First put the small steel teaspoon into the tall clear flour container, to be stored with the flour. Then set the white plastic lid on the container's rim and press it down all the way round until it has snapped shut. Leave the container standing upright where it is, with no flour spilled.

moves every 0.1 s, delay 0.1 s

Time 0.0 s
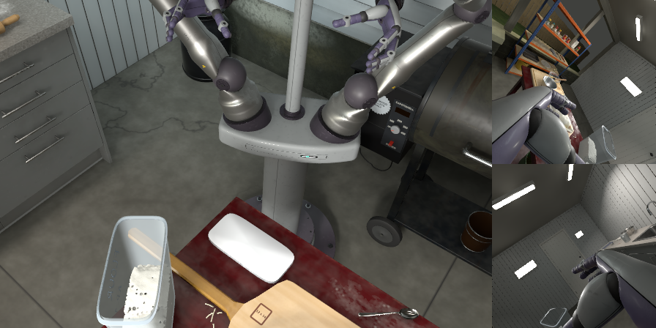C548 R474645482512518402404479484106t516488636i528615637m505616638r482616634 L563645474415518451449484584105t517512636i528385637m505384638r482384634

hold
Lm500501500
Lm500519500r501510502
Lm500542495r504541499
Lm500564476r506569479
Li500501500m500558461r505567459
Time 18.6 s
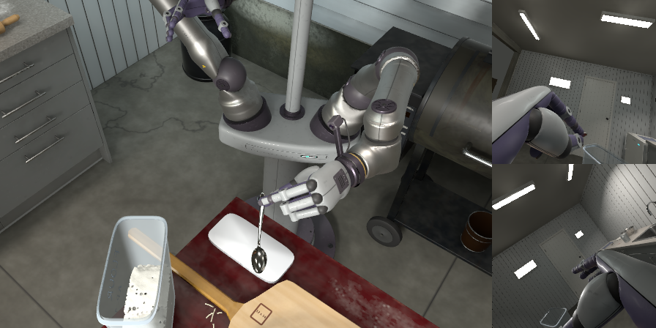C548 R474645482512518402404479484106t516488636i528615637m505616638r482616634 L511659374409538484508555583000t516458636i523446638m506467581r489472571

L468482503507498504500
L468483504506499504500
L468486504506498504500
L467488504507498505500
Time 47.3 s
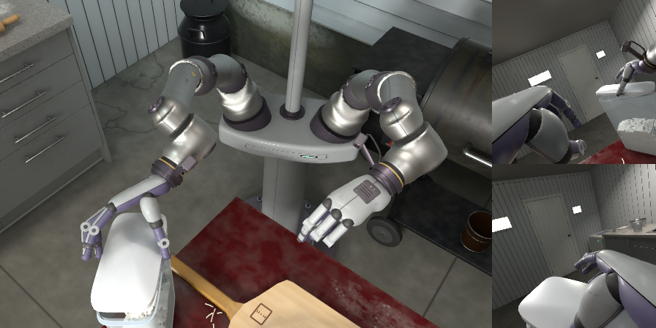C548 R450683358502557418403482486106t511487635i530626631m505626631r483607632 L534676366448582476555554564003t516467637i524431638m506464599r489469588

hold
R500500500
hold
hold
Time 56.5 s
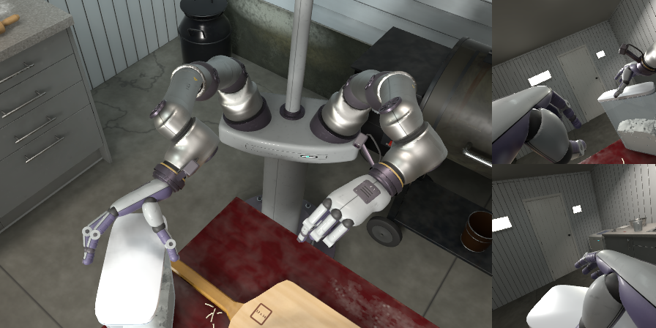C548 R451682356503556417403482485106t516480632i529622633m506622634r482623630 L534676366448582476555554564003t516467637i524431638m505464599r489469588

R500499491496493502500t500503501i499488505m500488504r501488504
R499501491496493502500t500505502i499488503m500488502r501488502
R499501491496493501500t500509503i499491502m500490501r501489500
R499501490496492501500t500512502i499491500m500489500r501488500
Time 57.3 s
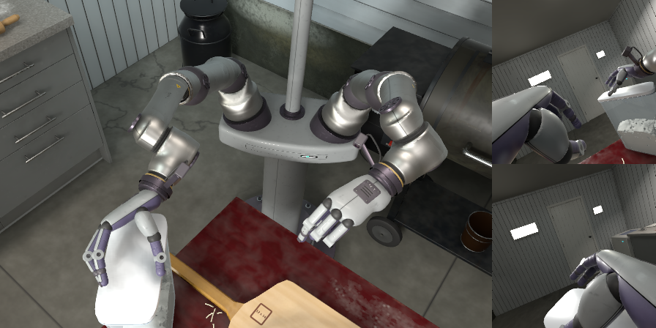C548 R451682348519547414409475466077t516502637i527596638m506595638r484598634 L534676366448582476555554564003t516467637i524431638m506464599r489469588

R500501490495492501500t500510501i500493500m500496500
R499501491495493501500t500501500i500498500m500499500
R500501492496493501500t500503500i500498500
R499501492497494501500t500505500i500497500m500498500
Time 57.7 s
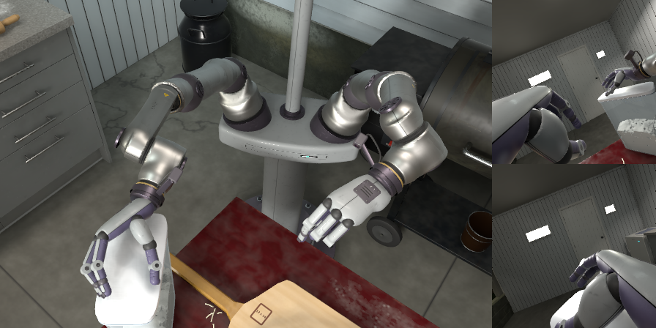C548 R452682344528543414414471458070t516507637i526593638m506594638r484595634 L534676366448582476555554564003t516467637i524431638m505464599r489469588

R499500494497496501500t501518499i499489499m500494499
Rt500500499i500500499m500500499
Ri500505500m500503500
hold
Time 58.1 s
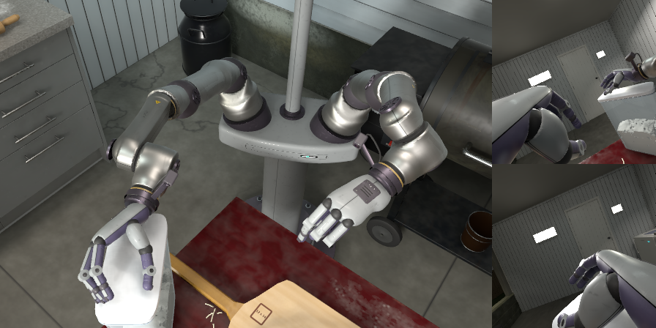C548 R452682343530541414416469456063t517513637i526591638m506592637r484595634 L534676366448582476555554564003t516467637i524431638m506464599r489469588

R500500500t500496500
R500503500
R500507500
R500509500
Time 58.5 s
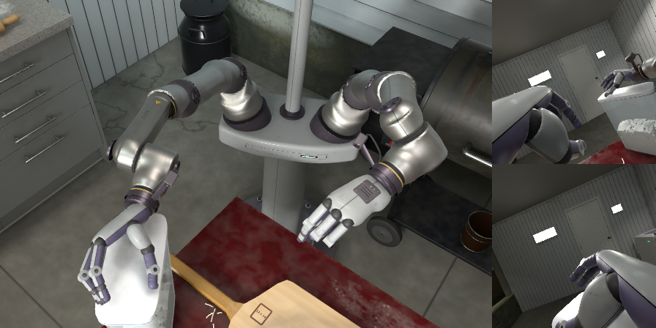C548 R452683343530541414416469456069t516509637i526594638m505594638r484595634 L534676366448582476555554564003t516467637i524431638m506464599r489469588

R500509500
R500510500
R500512500
R500512499t496498500r500499500
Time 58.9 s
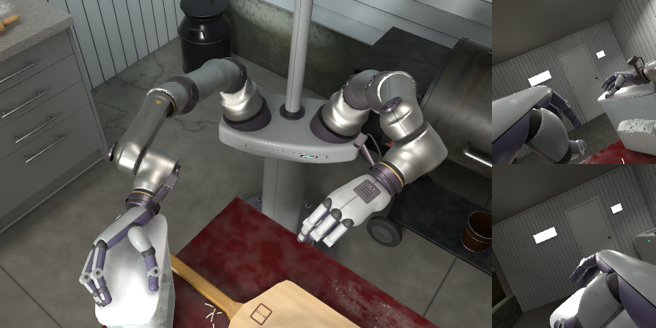C548 R452685343531539413416468456066t520511637i526594638m506594638r484596634 L534676366448582476555554564003t516467637i524431638m506464599r489469588

Rr500498500
R499511498t494496500
Rt493496500r500497500
Rt492495500
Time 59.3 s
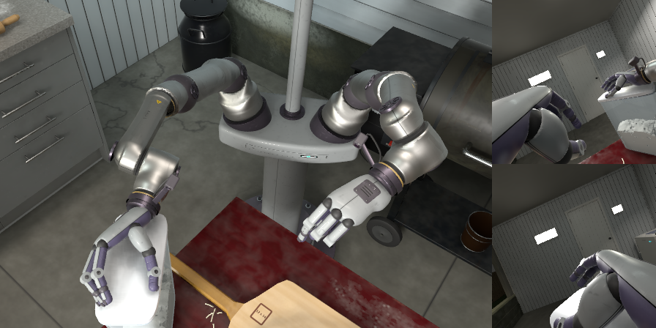C548 R452685343531539413416468456066t520511637i526594638m506594638r484596634 L534676366448582476555554564003t516467637i524431638m506464599r489469588

Rr500497500
Rt491495500r500496500
Rt490494499
Rt489494499
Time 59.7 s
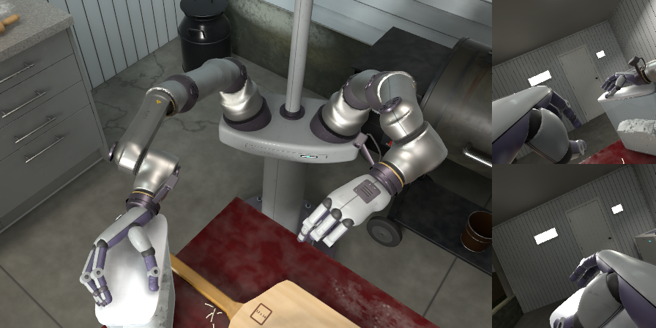C548 R452685343531539413416468456066t520511637i526594638m505594638r484596634 L534676366448582476555554564003t516467637i524431638m506464599r489469588

Rt489493499r500496500
Rt488493499r500496500
R500505498t487493499r500495500
R500495498
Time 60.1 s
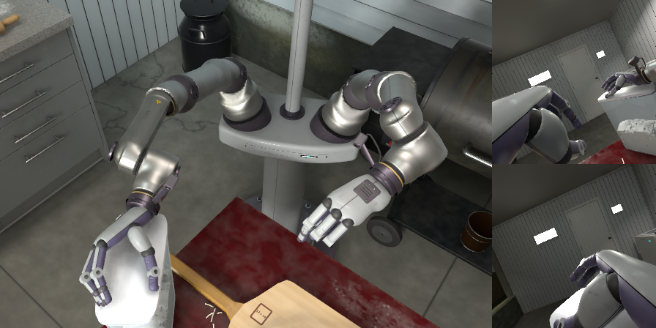C548 R452685343531539413416469456068t519510637i526594638m505594638r484594634 L534676366448582476555554564003t516467637i524431638m505464599r489469588

R501491507505503501500t487493498
R502493520509507501500r500500499
R501495530511510502500r500503500
R500498533512512502500t498498500
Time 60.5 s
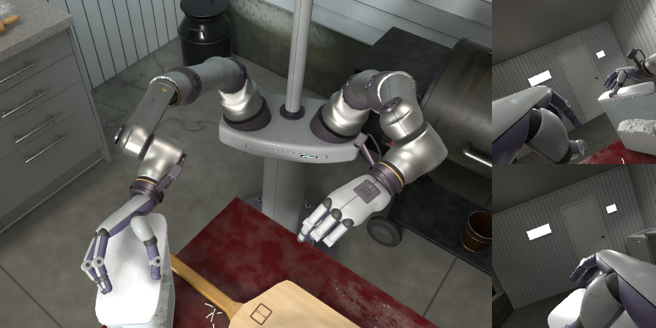C548 R452682350523549416412473461073t509505636i526594638m505594638r485592633 L534676366448582476555554564003t516467637i524431638m505464599r489469588

R501499534513512502500t501500500
R501499534513512502500t503502500r500501500
R501499533513512502500t505503501
R501499531513511502500t506504501
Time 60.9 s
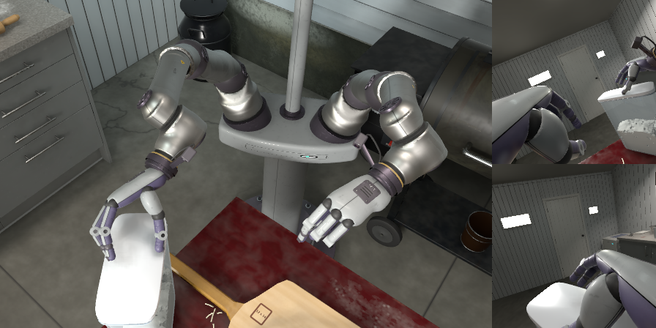C548 R451682365506563423407476473072t511506636i526594638m506594638r484594634 L534676366448582476555554564003t516467637i524431638m506464599r489469588

R501501527512510501500t505503501
R501502522510508501500
R501506514506505501500t502501500
R501510507503502500500
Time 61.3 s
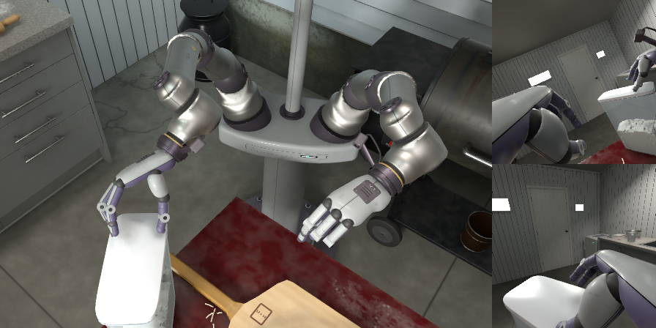C548 R451684375497573432404478481069t516508637i526594638m505594638r484594634 L534676366448582476555554564003t516467637i524431638m505464599r489469588

R501512502
R500514500
R500514498t496498500
R500514498
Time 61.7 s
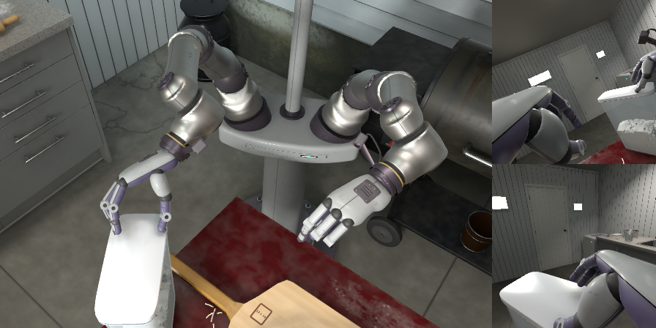C548 R451685376497573431404478481067t521511637i526594638m505594638r484595634 L534676366448582476555554564003t516467637i524431638m505464599r489469588

R500514497502501500500t494497500
Rt493497500
R499508497t492496500
R499497496t491496500
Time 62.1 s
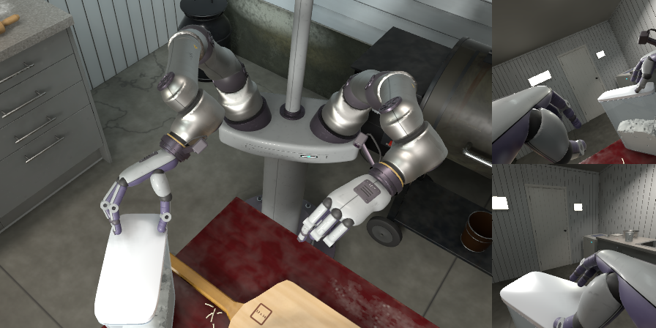C548 R451685376497573432404478481067t520510637i526594638m506594638r484595634 L534676366448582476555554564003t516467637i524431638m506464599r489469588

R500492484497500500500t490496499r500499500
R501494466491498501500
R501499459489498501500t501500500
R501501464490498501500t504502500
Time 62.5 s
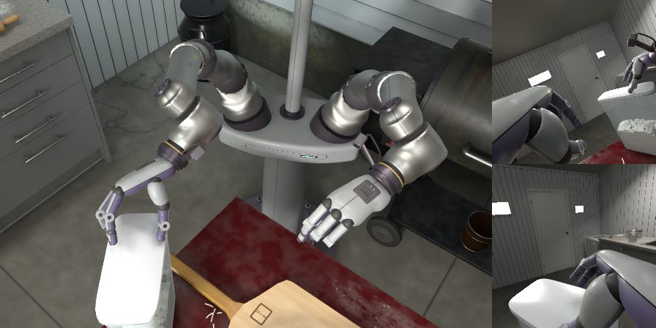C548 R451683365497567426405476482071t511507636i526594638m505594638r484594634 L534676366448582476555554564003t516467637i524431638m506464599r489469588

R500504475492498501500t505502501
R500510488t503501500
R500512496
R500514498
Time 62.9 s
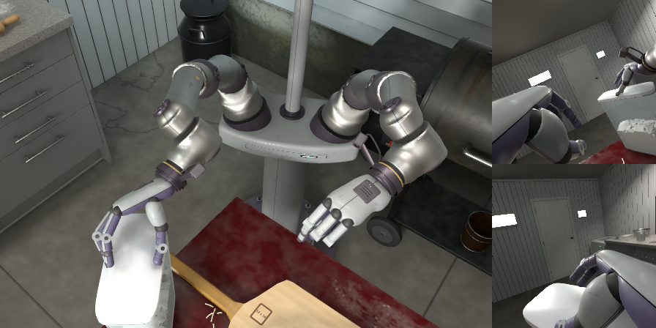C548 R451685358499561421405474482067t519510637i526594638m506594638r484594634 L534676366448582476555554564003t516467637i524431638m506464599r489469588

R500515498
Rt496498500r500500501
Rt495497500
R499514497t494497500
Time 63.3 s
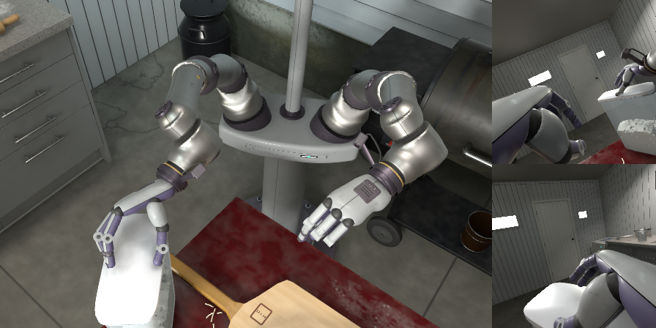C548 R451685358498560420405473482066t520511637i526594638m506594638r484595634 L534676366448582476555554564003t516467637i524431638m506464599r489469588

R499511497t493496500
R499505497t492496500
R499500497t491496500
R500496498t491496500
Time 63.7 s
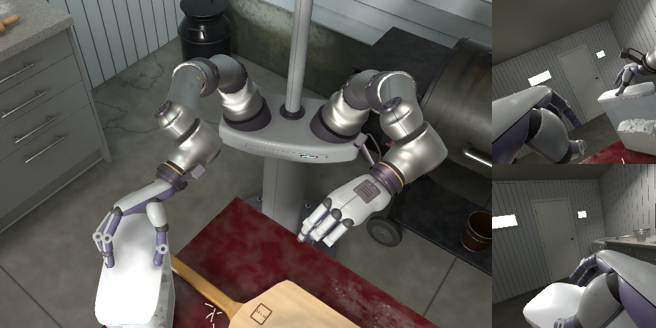C548 R451684358498561421405474482068t518509637i526594638m506594638r484594634 L534676366448582476555554564003t516467637i524431638m505464599r489469588

R500496499500500500500
hold
hold
R500500500t499499500
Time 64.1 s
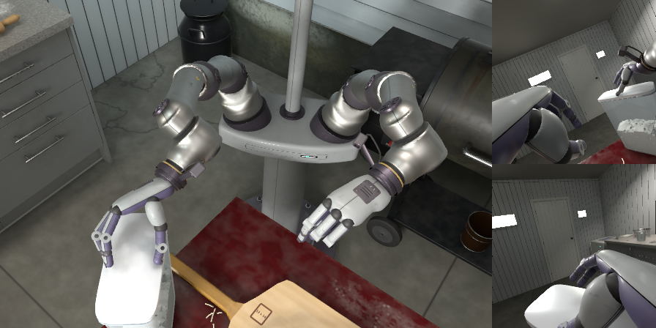C548 R451683358498561421405474482070t513507637i526594638m506594638r484594634 L534676366448582476555554564003t516467637i524431638m506464599r489469588

hold
Rt500499500
Rt501500500
hold
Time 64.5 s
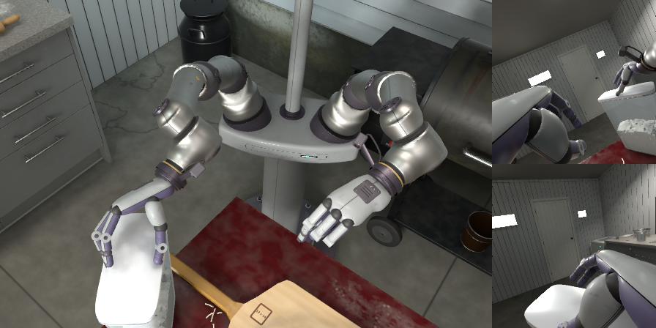C548 R451683358498561421405474482070t514507637i526594638m506594638r484594634 L534676366448582476555554564003t516467637i524431638m505464599r489469588

Rt502501500
Rt502498500i500503500m500503500r500503499
R499499501498499498500t502493500i501508500m500508500r499508499
R499499502495499494500t501487500i501513500m500513500r499513500
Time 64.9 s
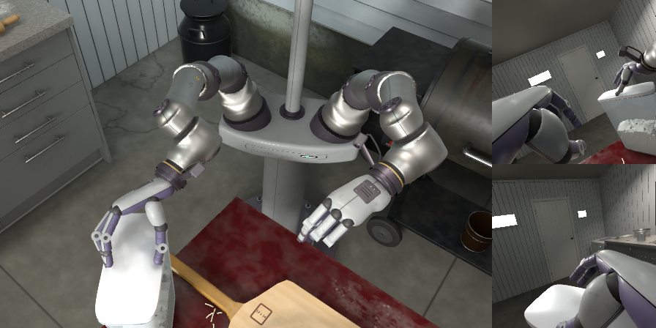C548 R451683358500560420405475482076t516505637i527597638m506597638r484598634 L534676366448582476555554564003t516467637i524431638m506464599r489469588

R498499502496499494500t501484499i502516500m500516500r499512500
Rt501484496i502517497m500517498r498517498
Rt500485495i502515495m500516496r498516496
Ri501509495
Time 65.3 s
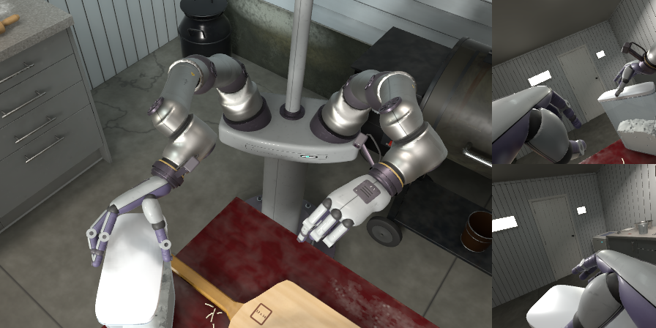C548 R451683358503558418404479481106t517485634i529618636m505618636r482618632 L534676366448582476555554564003t516467637i524431638m505464599r489469588

R501501500t500495497i500504497
R501503500m500501499r500502499
R500506500
R500508500
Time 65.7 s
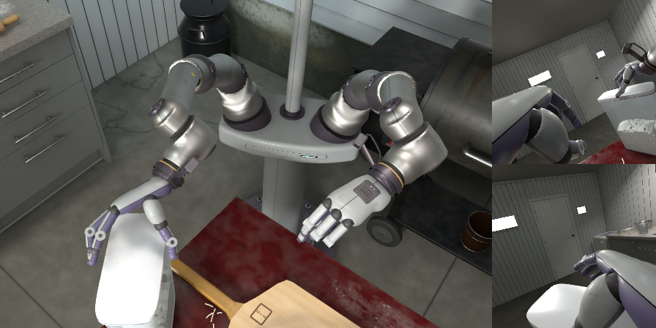C548 R451684358503558418404479481106t517481631i529622633m506623634r482623630 L534676366448582476555554564003t516467637i524431638m506464599r489469588

R500509501
R500509501
R499505500
hold
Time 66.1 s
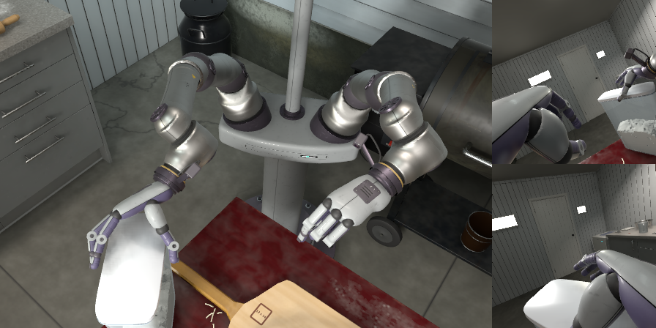C548 R451688358503558418404479481106t517481631i529622633m505623634r482623630 L534676366448582476555554564003t516467637i524431638m506464599r489469588

R500501500
hold
Ri500499501m500499501r500499501
Rt500505504i499494504m500494504r501493504
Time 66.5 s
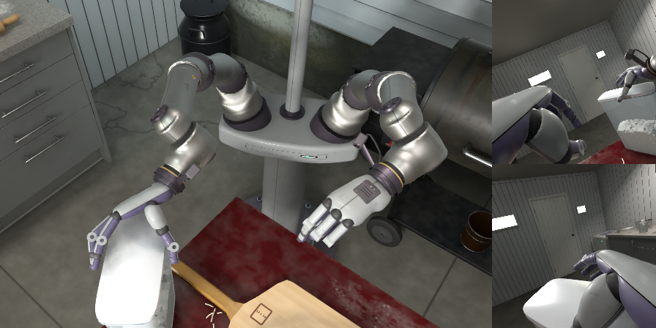C548 R451688358503558418404479481106t517481631i529622633m505623634r482623630 L534676366448582476555554564003t516467637i524431638m506464599r489469588

Rt500510505i499488505m500488504r501488504
Rt500512505i499486504m500488503r501488503
Rt500504501i500496501m500501500r500495501
Rt500506502i500499501m500501501
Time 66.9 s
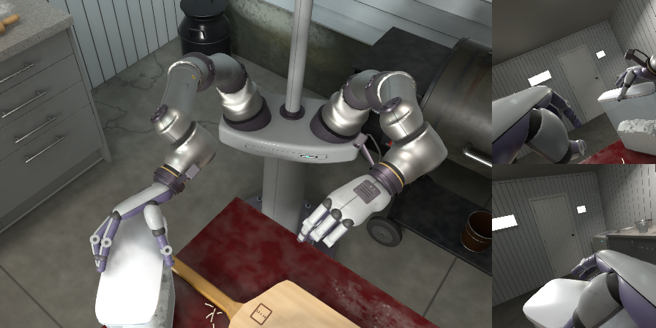C548 R451688358503558418404479481104t517490636i528609638m505612638r483612634 L534676366448582476555554564003t516467637i524431638m505464599r489469588

Rt500510502i500498501m500499500r500498500
Rt500514503i500494502m500495501
Rr500497501
Rt500512502i500495500m500496500
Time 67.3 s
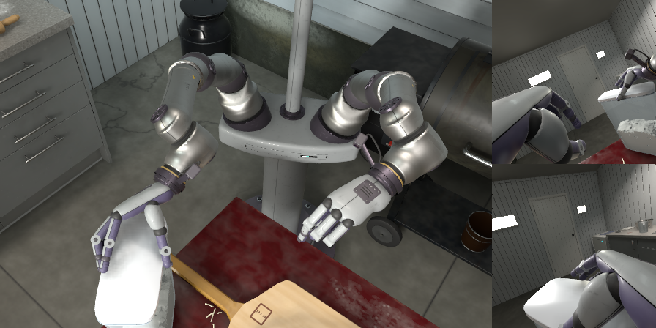C548 R451688358504558418404479481096t517495638i527606640m505610639r482615633 L534676366448582476555554564003t516467637i524431638m505464599r489469588

Ri500497500
R499501500r500496501
Rt499511501i500498500m500498500r500496501
hold
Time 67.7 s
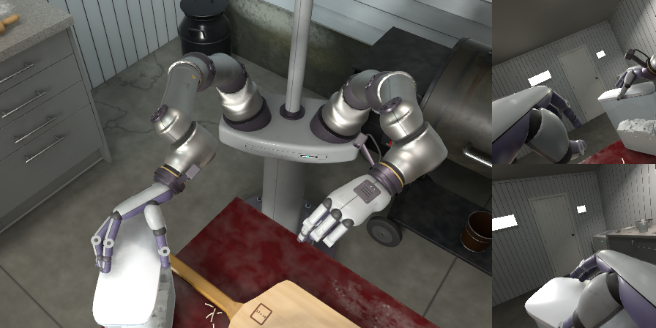C548 R451688358504558418404480481090t518498638i527602640m506607638r482616633 L534676366448582476555554564003t516467637i524431638m505464599r489469588

hold
Rt499510501m500498500r500499500
Ri500499500
R499499500r500499500
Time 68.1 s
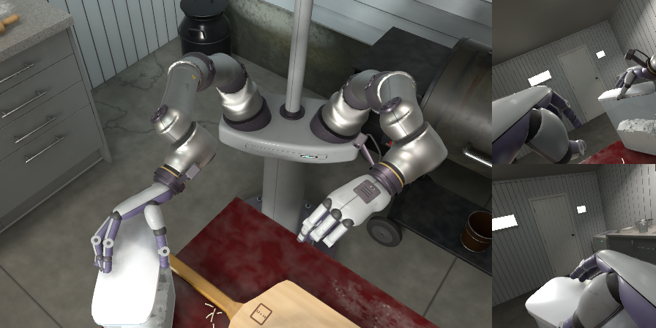C548 R451688358504558418404479481087t518500638i527600640m506607638r482618632 L534676366448582476555554564003t516467637i524431638m506464599r489469588

R499498500r500499500
R499496500t498509501m500498500
R500495500
R500496500m500499500r500498501
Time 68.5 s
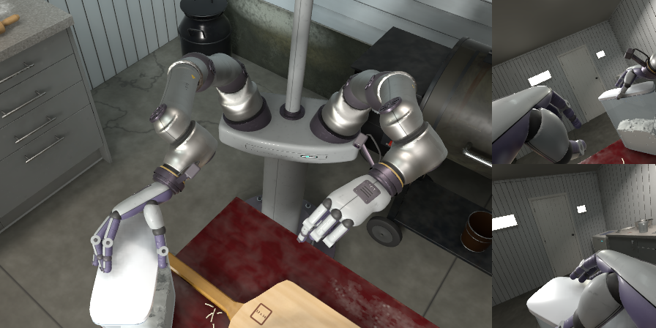C548 R451687358504558419404480481084t517502638i527600640m506605638r482620631 L534676366448582476555554564003t516467637i524431638m505464599r489469588

hold
Rt501507500i500500499
hold
Rt501505500
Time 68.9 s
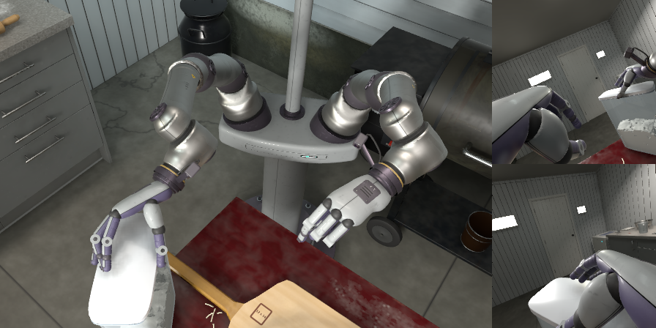C548 R451687358503558418404479481082t516504638i527600639m506605638r482621632 L534676366448582476555554564003t516467637i524431638m505464599r489469588

Rt501504500m500499500
Rt501502500i500501500
Rt501500500i500502500r500497501
Rt500499500m500501500
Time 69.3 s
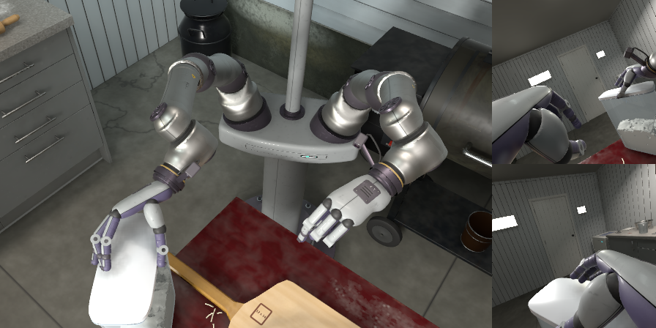C548 R451687358503558418404479481084t516502638i527601639m505604638r482620632 L534676366448582476555554564003t516467637i524431638m505464599r489469588

Rt500499499i500502499
Rt500499499i500502499
hold
hold
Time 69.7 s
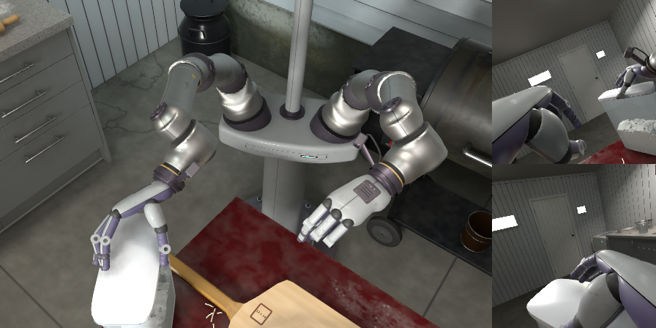C548 R451686358503558418404479481090t517498637i527603638m505605638r482618633 L534676366448582476555554564003t516467637i524431638m505464599r489469588

Rt499498500i500504500m500502500r501490501
hold
Rr501494501
Rt499501501r501494501
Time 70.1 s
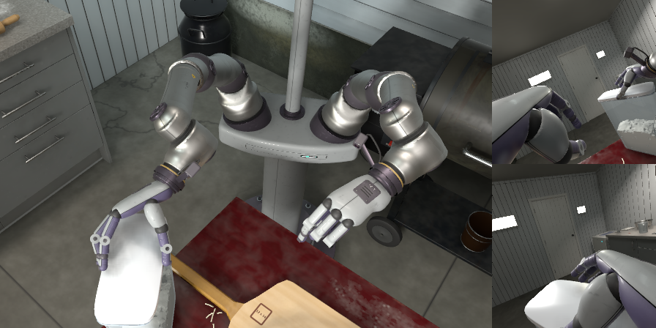C548 R451686358503558418404479481097t517493636i528607638m506607638r483612633 L534676366448582476555554564003t516467637i524431638m505464599r489469588

Rt499502501r501493501
Rt499503501
Rt498504501r501493501
Rt498505501r501493501
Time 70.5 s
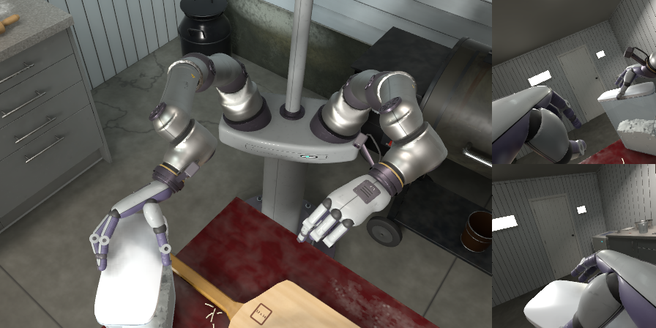C548 R451686358503558418404479481098t517493637i528607638m505607638r483610633 L534676366448582476555554564003t516467637i524431638m505464599r489469588

Rr501492501
Rt498506500
Rr501491501
Rt497506500r501490501
